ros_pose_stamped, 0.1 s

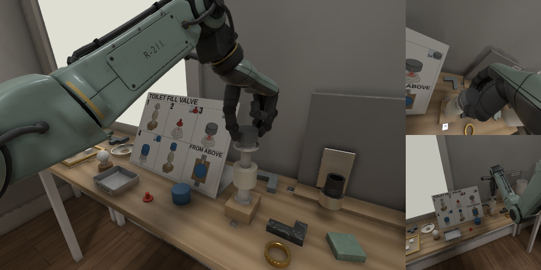R 677 14 241, 0 -1 -100, 95 -31 0, 43, tips 20 25 148, 31 88 150, 8 86 150, -13 49 72. Base. Camera 298 -230 416, 64 67 -38, 71 -70 -4
pose: {position: {x: 0.6774, y: 0.0141, z: 0.2409}, orientation: {x: 0.810, y: 0.586, z: -0.004, w: 0.003}}
gripper: {position: 0.0432}
thumb: {thumb_x: 0.0197, thumb_y: 0.0247, thumb_z: 0.1484}
index: {index_x: 0.0305, index_y: 0.0876, index_z: 0.1497}
middle: {middle_x: 0.0080, middle_y: 0.0865, middle_z: 0.1496}
ring: {ring_x: -0.0132, ring_y: 0.0488, ring_z: 0.0722}
base: {forward: 0.0000, left: 0.0000, turn_left: 0.000}

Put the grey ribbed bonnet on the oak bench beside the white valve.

pose: {position: {x: 0.6773, y: 0.0141, z: 0.2407}, orientation: {x: 0.712, y: 0.702, z: 0.001, w: 0.000}}
gripper: {position: 0.0287}
thumb: {thumb_x: 0.0197, thumb_y: 0.0377, thumb_z: 0.1464}
index: {index_x: 0.0305, index_y: 0.0806, index_z: 0.1487}
middle: {middle_x: 0.0080, middle_y: 0.0804, middle_z: 0.1476}
ring: {ring_x: -0.0132, ring_y: 0.0496, ring_z: 0.0701}
base: {forward: -0.0002, left: 0.0000, turn_left: 0.000}
